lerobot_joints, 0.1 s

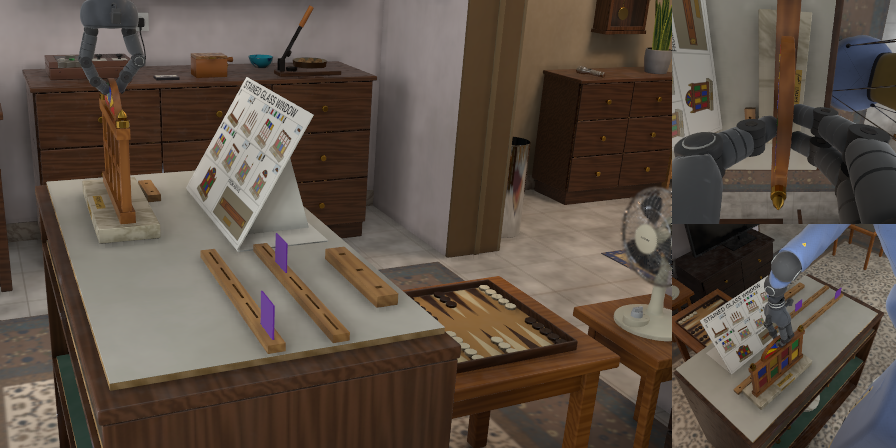R joints 127 24 -110 127 -67 26 13, 557 -24 297, -2 -1 -100, -100 2 2, 8, tips 0 -16 176, 15 15 178, -15 15 178. Torso joints 687. Base. Camera 349 -1748 610, 36 87 -34, 93 -37 4
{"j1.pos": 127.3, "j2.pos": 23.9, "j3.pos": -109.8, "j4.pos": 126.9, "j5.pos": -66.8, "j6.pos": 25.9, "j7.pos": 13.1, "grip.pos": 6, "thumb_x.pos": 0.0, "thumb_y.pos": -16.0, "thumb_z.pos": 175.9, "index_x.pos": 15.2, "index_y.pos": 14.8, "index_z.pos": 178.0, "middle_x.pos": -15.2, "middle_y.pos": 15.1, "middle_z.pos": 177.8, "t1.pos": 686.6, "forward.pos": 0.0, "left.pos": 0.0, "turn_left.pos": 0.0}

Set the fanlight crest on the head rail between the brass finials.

{"j1.pos": 127.3, "j2.pos": 23.9, "j3.pos": -109.8, "j4.pos": 126.9, "j5.pos": -66.8, "j6.pos": 25.8, "j7.pos": 13.1, "grip.pos": 0, "thumb_x.pos": 0.0, "thumb_y.pos": -9.5, "thumb_z.pos": 173.4, "index_x.pos": 15.2, "index_y.pos": 8.8, "index_z.pos": 176.0, "middle_x.pos": -15.2, "middle_y.pos": 9.6, "middle_z.pos": 175.8, "t1.pos": 686.6, "forward.pos": 0.0, "left.pos": 0.0, "turn_left.pos": 0.0}
